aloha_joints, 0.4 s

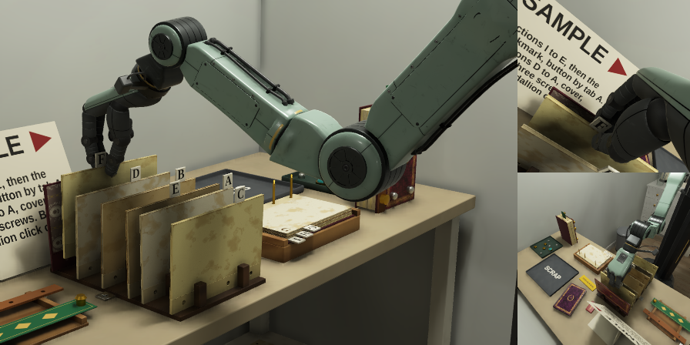R joints -48 33 87 -5 -77 7, 564 534 176, 9 8 -99, 76 64 12, 0, tips 19 47 148, 30 65 149, 8 65 150, -14 50 71. Torso joints 653. Base. Camera -849 543 535, 95 -18 -26, -18 -98 1
[-0.835, 0.583, 1.519, -0.095, -1.340, 0.115, 0.00, 0.019, 0.047, 0.148, 0.030, 0.065, 0.149, 0.008, 0.065, 0.150, -0.014, 0.050, 0.071, 0.653, 0.000, 0.000, 0.000]

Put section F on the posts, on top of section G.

[-0.750, 0.656, 1.597, -0.033, -1.492, 0.035, 0.00, 0.022, 0.070, 0.139, 0.028, 0.055, 0.145, 0.007, 0.053, 0.144, -0.014, 0.051, 0.068, 0.653, 0.000, 0.000, 0.000]
